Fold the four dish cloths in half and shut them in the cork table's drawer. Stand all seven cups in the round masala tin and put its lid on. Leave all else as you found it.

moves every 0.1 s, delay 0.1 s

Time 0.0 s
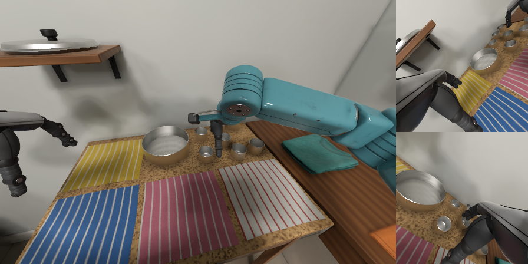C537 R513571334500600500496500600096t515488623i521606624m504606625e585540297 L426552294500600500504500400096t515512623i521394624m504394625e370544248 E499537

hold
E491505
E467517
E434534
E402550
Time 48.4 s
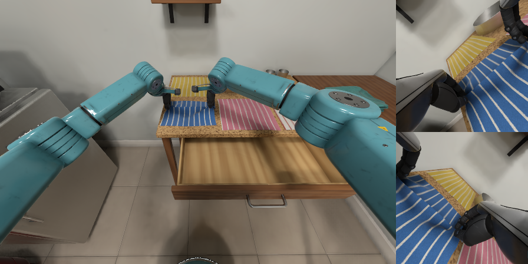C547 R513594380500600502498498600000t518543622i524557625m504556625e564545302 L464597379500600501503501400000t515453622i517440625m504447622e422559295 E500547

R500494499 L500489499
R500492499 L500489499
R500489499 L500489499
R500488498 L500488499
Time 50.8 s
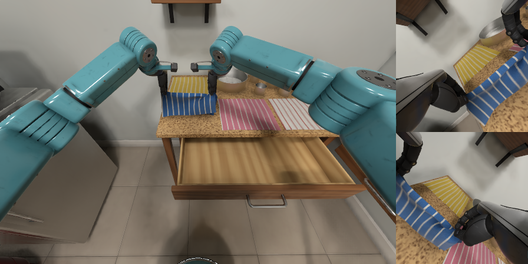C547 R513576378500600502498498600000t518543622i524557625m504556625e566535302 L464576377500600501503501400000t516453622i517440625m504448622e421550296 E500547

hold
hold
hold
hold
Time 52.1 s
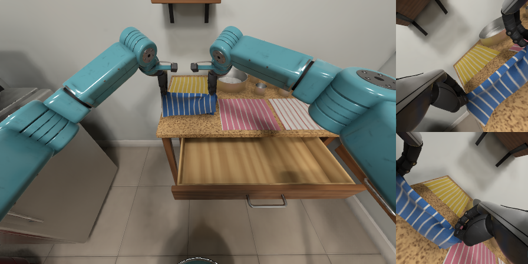C547 R513576378500600502498498600000t518543622i524557625m504556625e566535302 L464576377500600501503501400000t516453622i517440625m504448622e421550296 E500547

R516495496 L516495496
R515495496 L516496496
R515495496 L515496496
R515496495 L515496495
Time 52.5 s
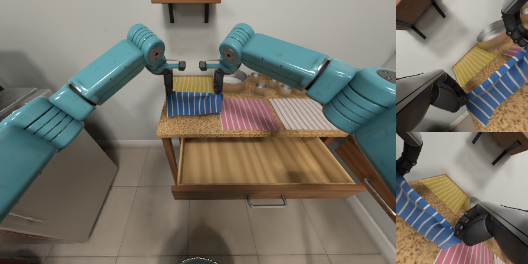C547 R519574376500600502498498600000t518543622i524557625m504556625e573535301 L470574375500600501503501400000t516453622i517440625m504448622e424548297 E500547

R516496495 L515496495
R516497496 L516497496
R517498497 L517498497
R517500497 L517499497
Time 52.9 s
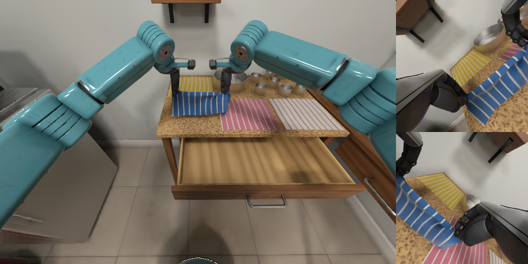C547 R526573374500600502498498600000t518543622i524557625m504556625e579535300 L477573373500600501503501400000t516453622i517440625m504448622e428548298 E500547

R517501496 L518500496
R518501496 L518501496
R518502497 L518502497
R518502497e515499494 L517502497
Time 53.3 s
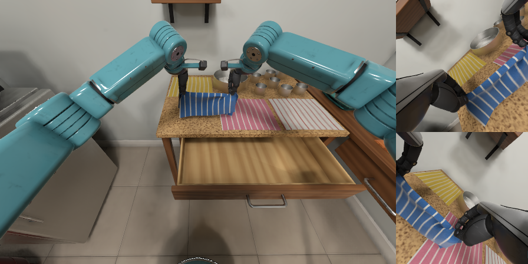C547 R534573373500600502498498600000t518543622i524557625m504556625e586535298 L485573372500600501503501400000t516453622i517440625m504448622e433547299 E500547

R516503496 L516503496
R514505495 L514505494
R510511493 L510510493
R506514491 L506514492
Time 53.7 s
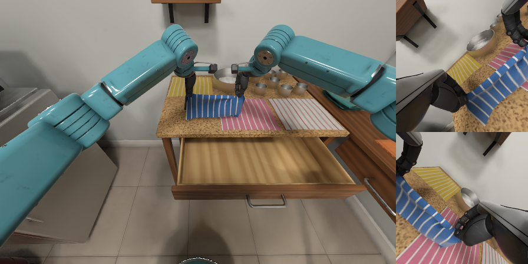C547 R540575371500600502498498600000t518543622i524557625m504556625e592536295 L491575370500600501503501400000t516453622i517440625m504448622e438548299 E500547

R503516490 L503517490e493510498
R501518489 L501519489e491511497
R500519488 L500519488e491512497
R500518488 L500518487
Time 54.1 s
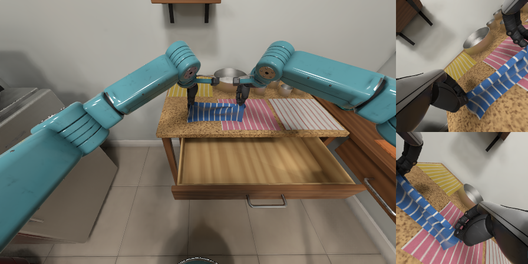C547 R541582367500600502498498600000t518543622i524557625m504556625e597539293 L492582366500600502503502400000t516453622i517440625m504448622e436552298 E500547

R500517486 L499516485
R500515484 L500515484
R500514481 L500514482
R501513481 L500514481
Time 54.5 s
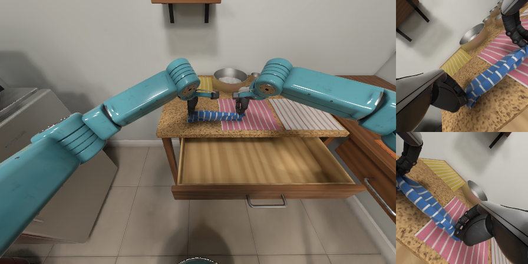C547 R542589361500600502498498600000t518543622i524557625m504556625e600543291 L493589359500600502503502400000t516453622i517440625m504448622e432558297 E500547

R500513481 L500513480
R500512480 L500512481
R500511480e509502493 L500512481
R500511480 L501511481
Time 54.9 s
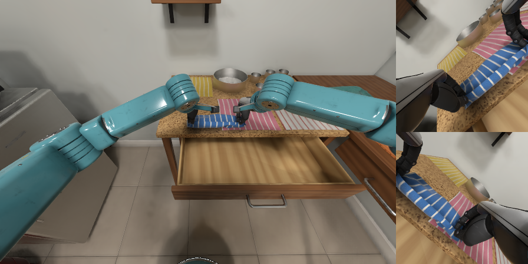C547 R542594352500600502498498600000t518543622i524557625m504556625e604546288 L493595351500600502503502400000t516453622i517440625m504448622e429563295 E500547

R500511481 L500511480
R500511481 L500511481
R500511482 L500511481
R501512482499500500500 L500511482
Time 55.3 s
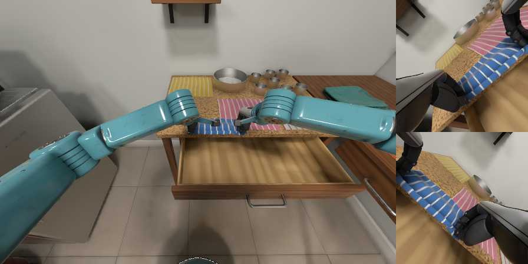C547 R542599344500600502498498600000t518543622i524557625m504556625e608547285 L493599343500600502503502400000t516453622i517440625m504448622e426567293 E500547

R501512484 L500512484e494506496
R500513485 L500513486
R500514486 L500513486
R500514487 L500514487
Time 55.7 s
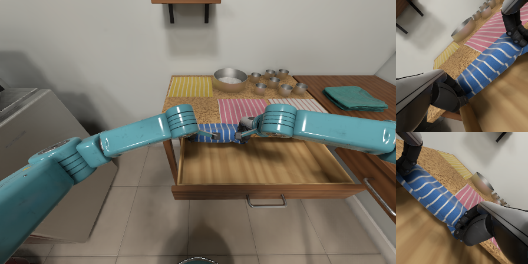C547 R542604337500600501498499600000t518543622i524557625m504556625e610550283 L493605336500600502503502400000t516453622i517440625m504448622e424570291 E500547

R500513488 L500514488
R500513488 L500514488
R500514488e504504496 L500513488
R500514488e503504497 L500514488
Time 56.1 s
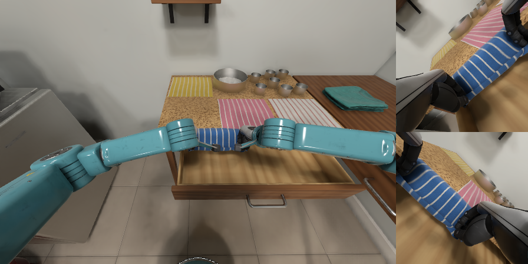C547 R542611331500600501498499600000t518543622i524557625m504556625e612554280 L493611330500600501503501400000t516453622i517440625m504448622e423575288 E500547

R500513489 L500513489
R500514489 L500513489
R500513489 L501513488
R500513489 L501513489
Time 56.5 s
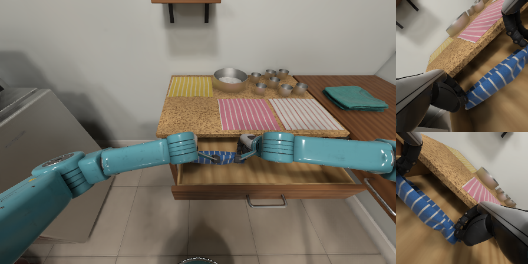C547 R542616327500600501498499600000t518543622i524557625m504556625e612556279 L493616326500600501503501400000t516453622i517440625m504448622e422578286 E500547

R500513488 L500513489
R500512488 L500512489
R500509488 L500510488e497504496
R500507488 L500507488e498502497
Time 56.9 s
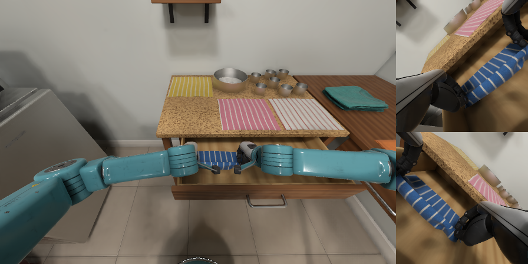C547 R542621322500600501498499600000t518543622i524557625m504556625e613559278 L494621321500600501503501400000t516453622i517440625m504448622e422581284 E500547

R500507487 L500506487
R500506487 L500506486
R500505487 L500506487
R500505487 L500505487
